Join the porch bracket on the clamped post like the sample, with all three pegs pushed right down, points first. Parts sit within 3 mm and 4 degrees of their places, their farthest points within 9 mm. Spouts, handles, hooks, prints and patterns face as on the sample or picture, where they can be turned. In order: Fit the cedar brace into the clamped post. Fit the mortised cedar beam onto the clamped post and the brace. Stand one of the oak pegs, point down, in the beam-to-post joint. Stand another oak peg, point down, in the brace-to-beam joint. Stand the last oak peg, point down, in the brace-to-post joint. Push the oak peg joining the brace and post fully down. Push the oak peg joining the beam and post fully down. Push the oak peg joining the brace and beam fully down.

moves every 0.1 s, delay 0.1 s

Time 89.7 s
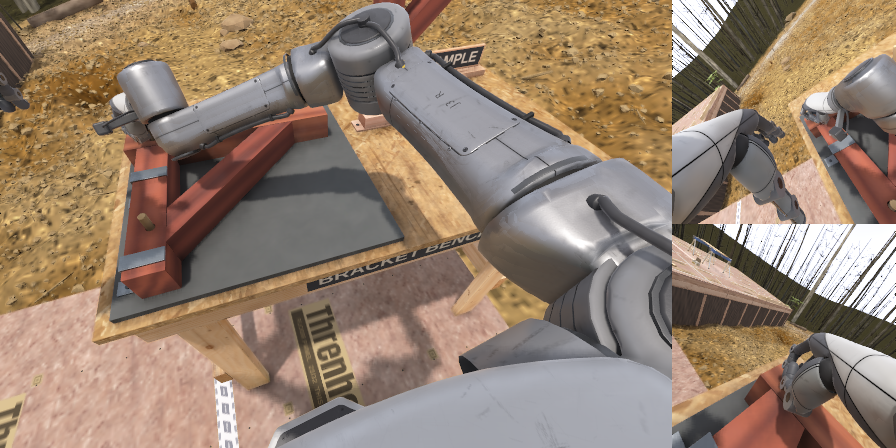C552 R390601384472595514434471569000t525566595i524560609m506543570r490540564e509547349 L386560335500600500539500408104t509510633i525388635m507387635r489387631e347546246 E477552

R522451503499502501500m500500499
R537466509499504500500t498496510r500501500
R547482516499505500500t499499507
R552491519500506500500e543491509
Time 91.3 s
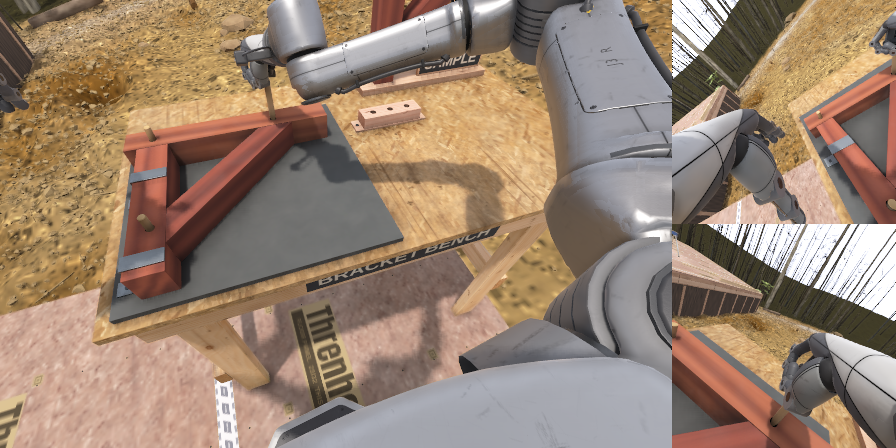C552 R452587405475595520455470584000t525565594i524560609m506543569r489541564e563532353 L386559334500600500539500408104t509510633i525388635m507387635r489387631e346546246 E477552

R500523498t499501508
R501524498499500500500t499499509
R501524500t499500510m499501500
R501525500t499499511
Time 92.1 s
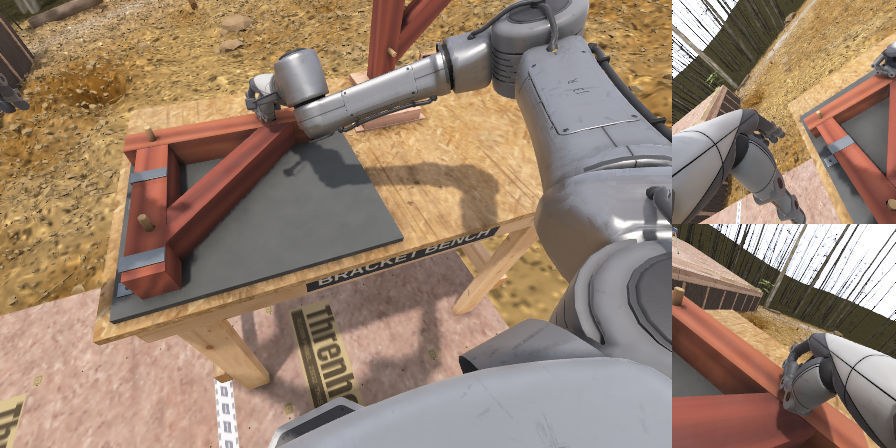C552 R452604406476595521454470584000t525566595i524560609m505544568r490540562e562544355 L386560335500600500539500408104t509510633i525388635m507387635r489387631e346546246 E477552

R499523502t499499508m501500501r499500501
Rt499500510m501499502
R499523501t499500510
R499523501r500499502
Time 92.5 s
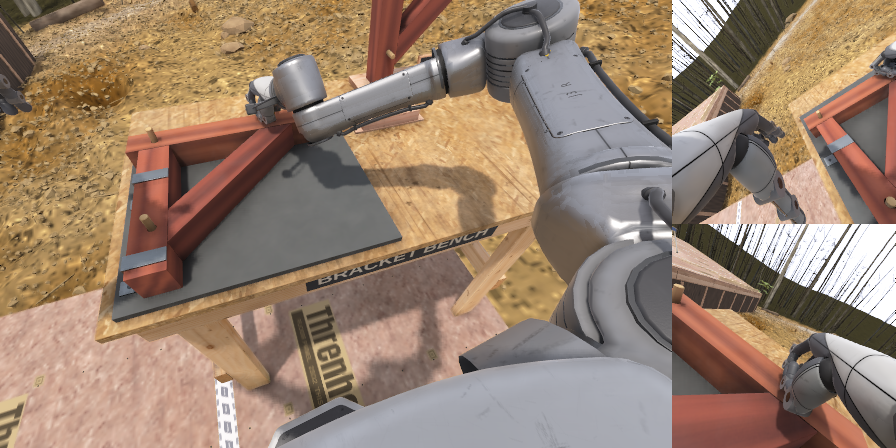C552 R452605408477595523454469583000t525566595i524560609m506544568r489541562e560546357 L386560335500600500539500408104t509510633i525388635m507387635r489387631e346546248 E477552

Rt499499508r500499503
R499521500t498496511m500499503
R500515500t499498511
R500504500t499498509r500500503
R501487500t499500508
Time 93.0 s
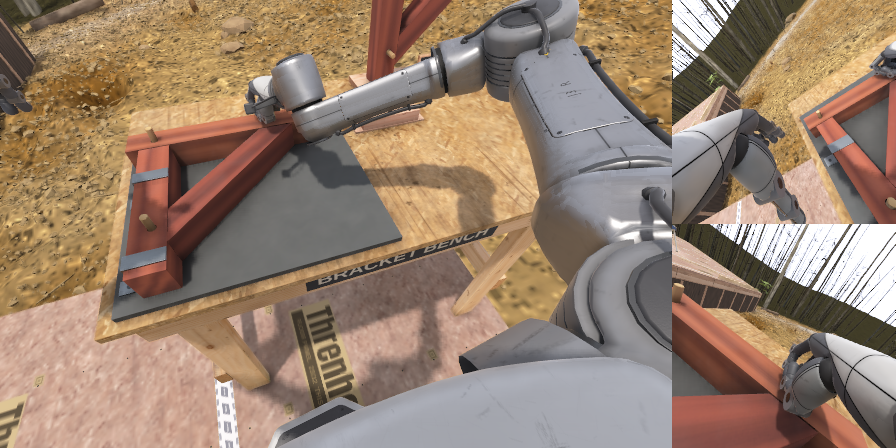C552 R451605408477595522454469583000t525566595i524560609m506543569r489540562e560546357 L385560336500600500539500408104t509510633i525388635m507387635r489387631e346546248 E477552

R506470497498500501500e507478497
R517455489499499500500e517466493
R530455480499498498500t499500510m500501499r500500499e526464489
R539465475499498496500t498496511e533469486
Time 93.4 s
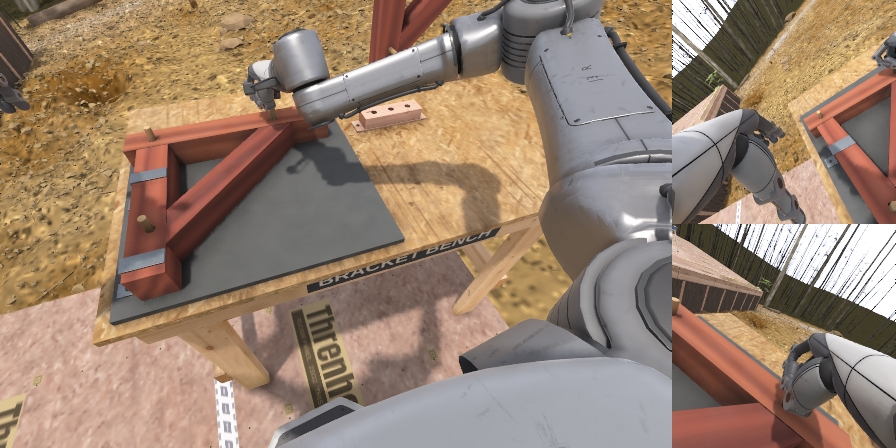C552 R455595404477595520454471584000t525566594i524560608m506543570r489540565e565537353 L386560334500600500539500408104t509510633i525388635m507387635r489387631e347546245 E477552

R543474474499498495500t499499508e535472483
R544478475499498494500t499500510
R543478475499498494500t499500508
R540479475499498494500t499498511
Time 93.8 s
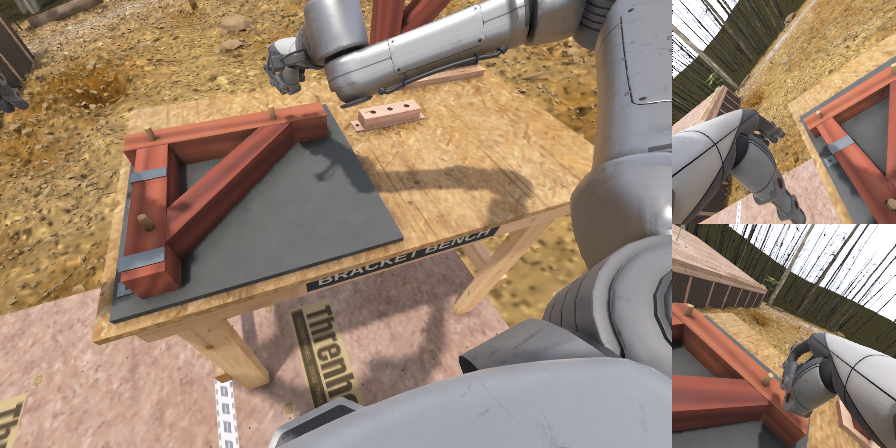C552 R471583395482597519450474583000t525566594i524560608m506544569r489540564e580525347 L386559334500600500539500408104t509510633i525388635m507387635r489387631e346546246 E477552

R534482478499498495500t499498509
R524487485499499496500t499500510
R514492491t499499511
hold
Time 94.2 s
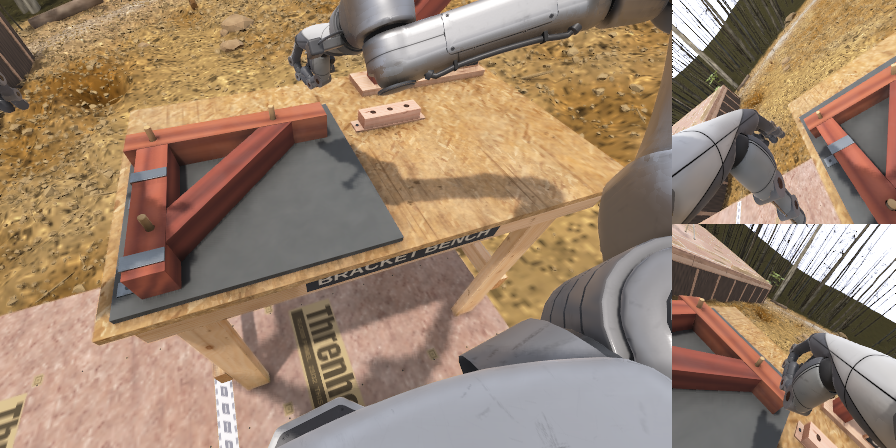C552 R485576387487598518447478582000t525565594i524561609m506544569r489540564e592519339 L386559335500600500539500408104t509510633i525388635m507387635r489387631e346546246 E477552

R502499499499499499500t499498509
Rt498496511
hold
Rt499500510
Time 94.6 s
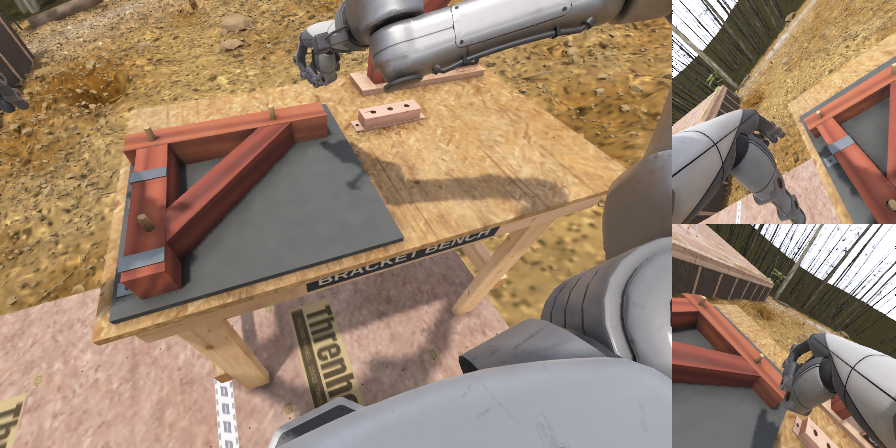C552 R486575386489598517446479582000t525565594i524560609m506544569r489540564e593518337 L386559335500600500539500408104t509510633i525388635m507387635r489387631e346546246 E477552

Rt499499511
Rt499500508
R499500498t499500510
Rt499500508
Rt498496511
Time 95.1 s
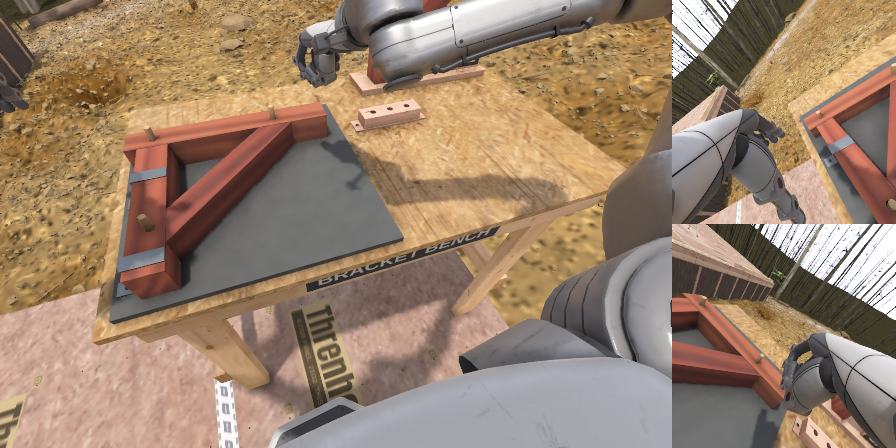C552 R486575386489598517446480582000t525566594i524561609m506544569r489540564e593518337 L386559335500600500539500408104t509510633i525388635m507387635r489387631e346546246 E477552

Rt499498511
Rt499498509
Rt500501507
Rt498496515i499490475m500499503
Rt494478529i499490500m499497517r500497510
Rt488447537i500508525m499520551r499505541
Rt484423532i502543526m500552560r499538563
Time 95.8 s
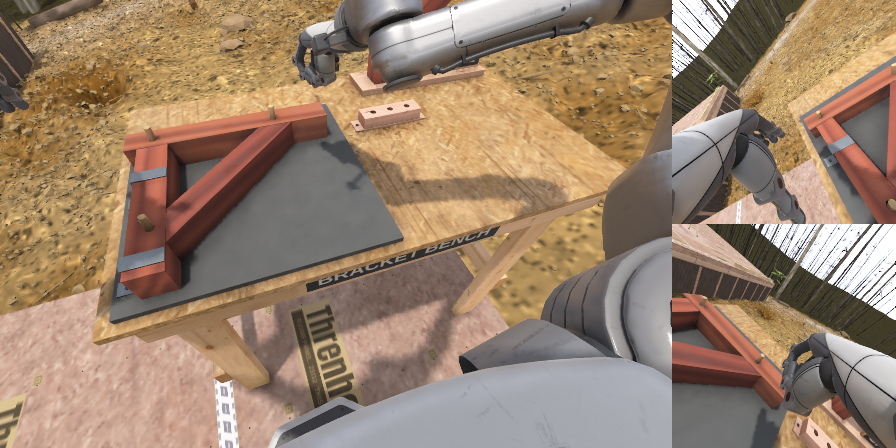C552 R486575386489598517446480582000t525566597i525561611m506541575r489539566e593518338 L386559335500600500539500408104t509510633i525388635m507387635r489387631e346546246 E477552

Rt486425520i503552512m501563543r500566552
Rt494464500i499536500m501543514r500565523
Rt498490499i498515497m501524501
Rt500499501m500512499r500515498
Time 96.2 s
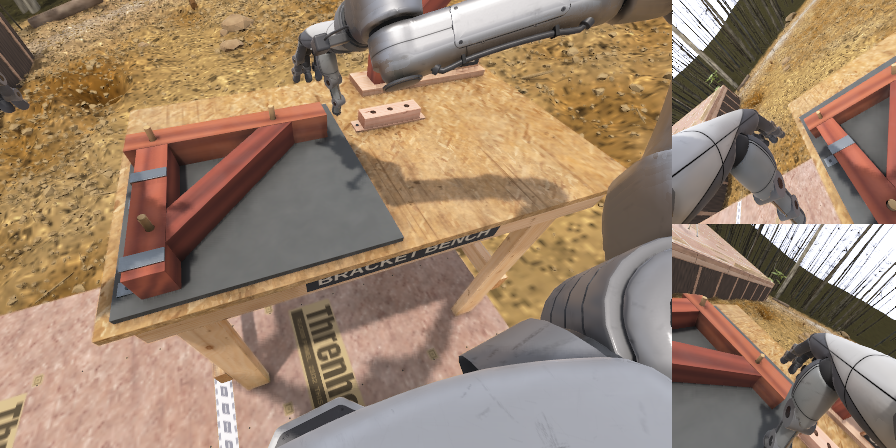C552 R486575386489598517446480582100t509489630i528609636m506601636r489598633e593518338 L386559335500600500539500408104t509510633i525388635m507387635r489387631e346546246 E477552

Rt500501501
Rt500501501
Rt500501501i500499500
Rt500501501
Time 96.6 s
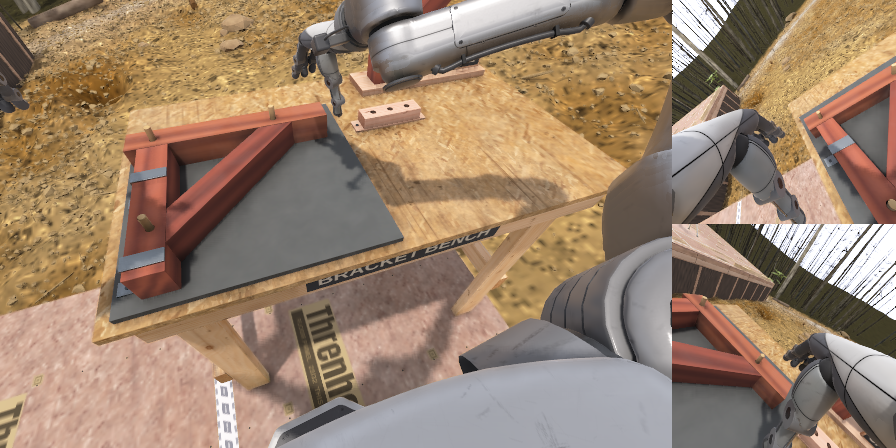C552 R486575386489598517446480582103t509489631i526614634m506613635r488613631e593518338 L386559335500600500539500408104t509510633i525388635m507387635r489387631e346546246 E477552

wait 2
Ri499500500
hold
Rt500500501i499499501
hold
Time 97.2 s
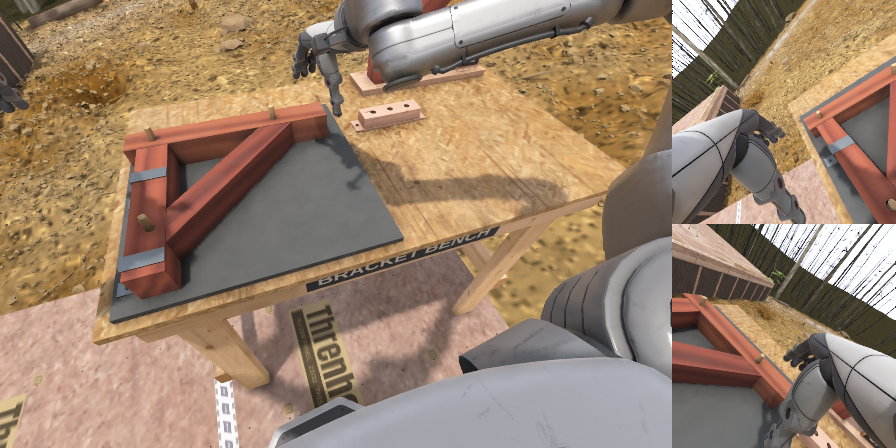C552 R486575386489598517446480582103t509490632i525613634m506613635r488613631e593518338 L386559335500600500539500408104t509510633i525388635m507387635r489387631e346546246 E477552

hold
hold
hold
hold
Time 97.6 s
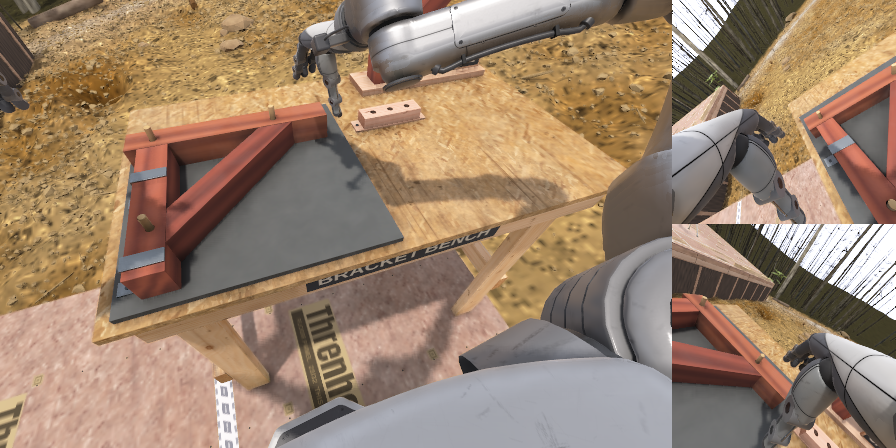C552 R486575386489598517446480582103t509490633i524612635m506613635r488613631e593518338 L386559335500600500539500408104t509510633i525388635m507387635r489387631e346546246 E477552

hold
hold
hold
hold
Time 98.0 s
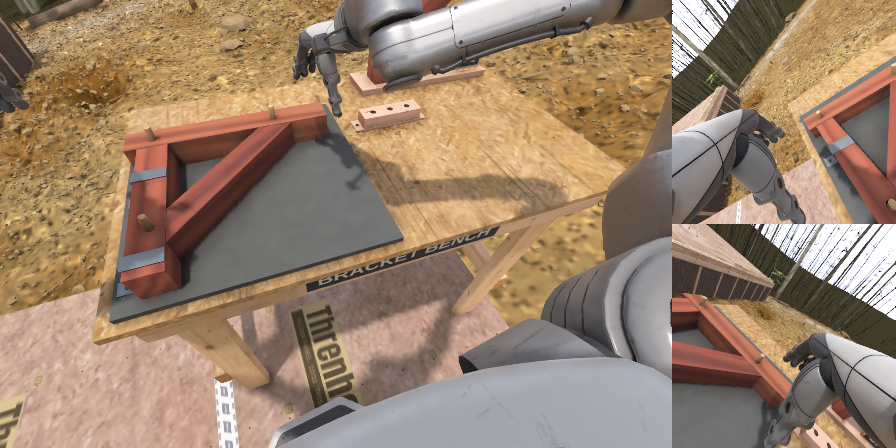C552 R486575386489598517446480582103t509490633i524612635m506613635r488613631e593518338 L386559335500600500539500408104t509510633i525388635m507387635r489387631e346546246 E477552

hold
hold
hold
hold
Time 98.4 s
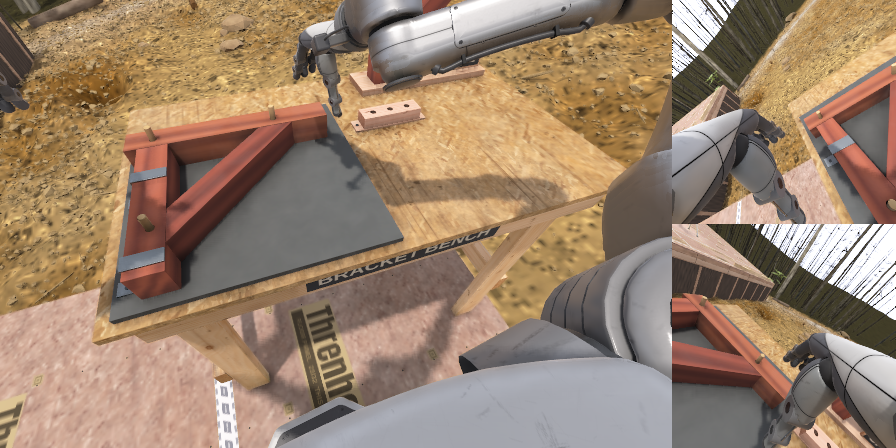C552 R486575386489598517446480582103t509490633i524612635m506613635r488613631e593518338 L386559335500600500539500408104t509510633i525388635m507387635r489387631e346546246 E477552

done
